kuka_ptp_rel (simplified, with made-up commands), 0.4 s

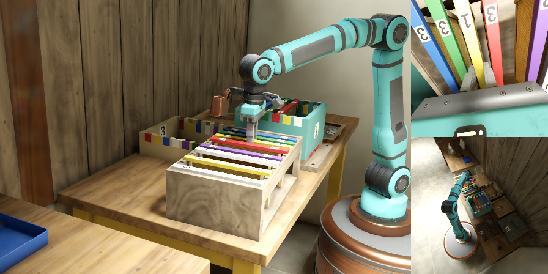R joints -33 9 96 0 75 52, 630 370 155, 0 0 -100, 32 95 0, 19. Camera 673 1708 609, 7 -94 -32, -100 -9 3

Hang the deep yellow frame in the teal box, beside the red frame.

PTP_REL {A1 0.05, A2 -0.78, A3 -5.44, A4 0.00, A5 6.21, A6 -0.06}
GRIP(0.4)
